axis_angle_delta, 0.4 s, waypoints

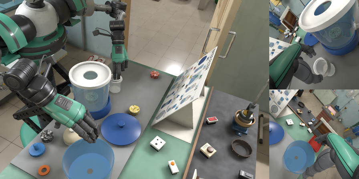R 527 -379 270, 3 1 -100, 97 26 3, 96, tips 15 -12 123, 21 106 124, 4 106 125, -13 107 122, -28 104 102. L 414 76 130, 1 0 -100, -57 82 0, 64, tips 15 -8 125, 24 -86 125, 6 -87 125, -10 -40 66, -22 -39 60. Base. Camera 808 -687 800, -26 70 -67, 90 42 9

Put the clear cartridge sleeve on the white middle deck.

right position: 0.0 0.0 0.0; rotation: -0.15 -0.95 0.29 0.6; thumb: 0.0 0.0 0.0; index: 0.0 0.0 0.0; ring: 0.0 0.0 0.0; little: 0.0 0.0 0.0
left position: 0.1 0.0 -2.6; gripper: 6.0; thumb: 0.0 -0.1 0.0; index: 0.0 0.2 0.0; middle: 0.0 0.2 0.0; ring: 0.0 0.0 0.0; little: 0.0 0.0 0.0
base: 0.0 0.0 0.0
